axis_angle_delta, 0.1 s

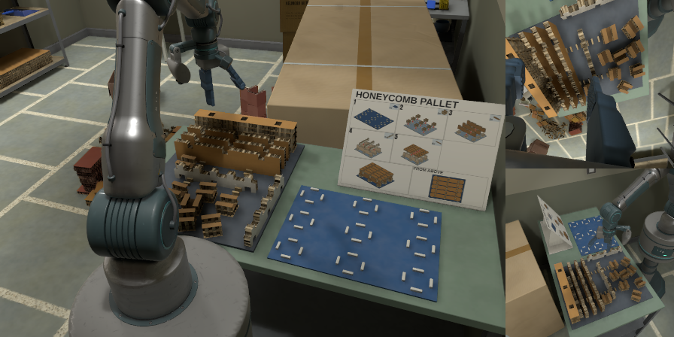R 455 -391 322, 0 0 -100, -1 100 0, 90. Base. Camera -543 114 872, 69 -43 -58, -56 -83 -5

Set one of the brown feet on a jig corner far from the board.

position: 0.3 1.9 -2.5; rotation: 0.02 0.02 1.00 3.0; gripper: 8.6
base: 0.0 0.0 0.0
